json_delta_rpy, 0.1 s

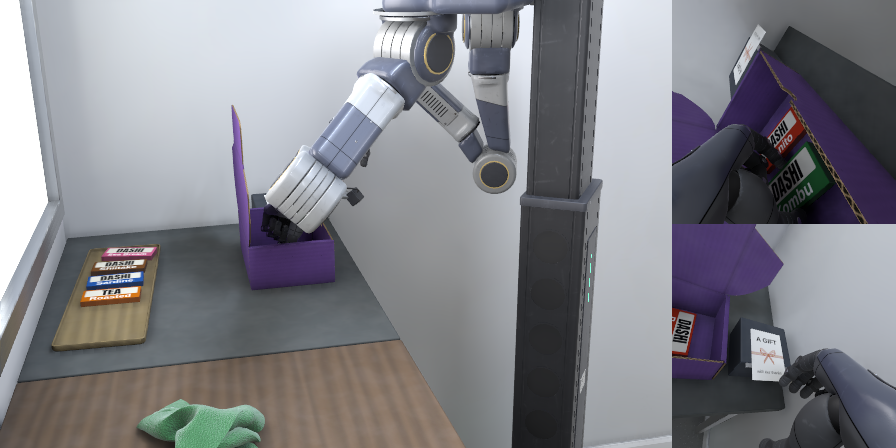R 377 -148 165, 0 -1 -100, 100 10 0, 60, tips 15 9 125, 21 84 126, 4 85 125, -12 85 122, -27 87 109. L 400 115 31, 25 19 -95, -60 80 1, 31, tips 15 -15 124, 15 -76 125, 6 -45 63, -10 -42 56, -22 -41 51. Base. Camera -400 1463 610, 43 -85 -31, -90 -44 -3

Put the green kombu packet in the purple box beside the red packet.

{"left": {"position": {"x": 0.1, "y": 0.2, "z": -2.6}, "grip": 0.16}}
